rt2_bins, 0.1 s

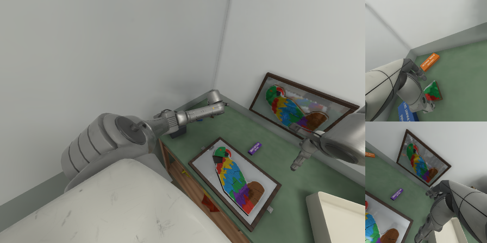R 561 -24 305, 0 0 -100, 100 0 0, 104, tips 9 -10 133, 25 112 135, 7 113 135, -11 113 131. L 747 478 44, 0 0 -100, -79 -62 0, 40, tips 12 -12 134, 16 -90 136, 7 -47 80, -11 -44 72. Base. Head 50 47. Camera 108 62 720, 44 52 -73, 77 -64 0

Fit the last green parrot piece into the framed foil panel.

0 128 128 128 128 128 128 0 128 128 128 128 128 128 128 128 128 128 128 128 128 128 124 128 128 128 157 128 128 128 128 128 128 128 128 128 128 128 128 128 128 128 128 128
